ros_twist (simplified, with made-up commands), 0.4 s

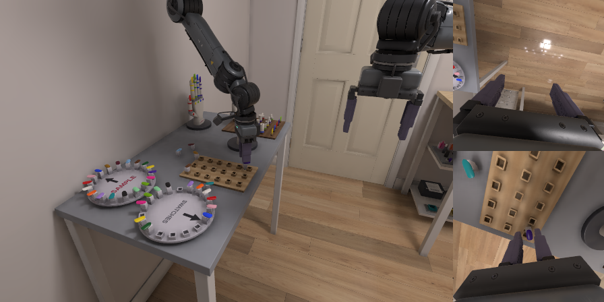R 73 -233 62, 0 1 -100, -82 -57 -1, 26. L 202 100 265, 0 0 -100, 0 100 0, 94. Base. Camera 772 13 477, -81 -36 -47, -40 92 -2

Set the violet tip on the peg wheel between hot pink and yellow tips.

right_twist: {linear: {x: -0.001, y: 0.000, z: -0.059}, angular: {x: 0.16, y: -0.04, z: -0.06}}
right_gripper: {position: 0.000}
left_twist: {linear: {x: 0.000, y: 0.000, z: 0.000}, angular: {x: 0.00, y: 0.00, z: 0.00}}
left_gripper: {position: 0.094}
cmd_vel: {linear: {x: 0.000, y: 0.000}, angular: {z: 0.000}}
